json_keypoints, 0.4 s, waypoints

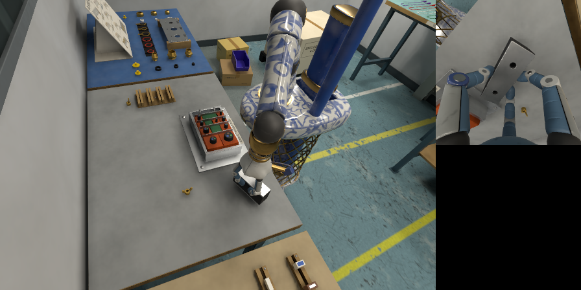R 381 410 73, 0 0 -100, 92 40 0, 36, tips 0 -35 147, 17 14 143, -16 14 143. Base. Camera 641 720 705, -26 -59 -77, -94 33 7
{"arm": {"points": [380.1, 410.0, 193.0, 354.8, 399.2, 72.9, 406.2, 421.4, 73.2], "thumb": [0.0, -35.1, 146.9], "index": [16.5, 13.7, 143.5], "middle": [-16.5, 13.8, 143.4]}, "base": [0.0, 0.0, 0.000]}

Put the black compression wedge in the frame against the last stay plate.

{"arm": {"points": [386.6, 365.6, 273.0, 369.5, 354.2, 153.1, 402.8, 377.8, 153.0], "thumb": [0.0, -8.9, 136.4], "index": [14.6, -5.4, 138.5], "middle": [-14.5, -5.3, 138.4]}}
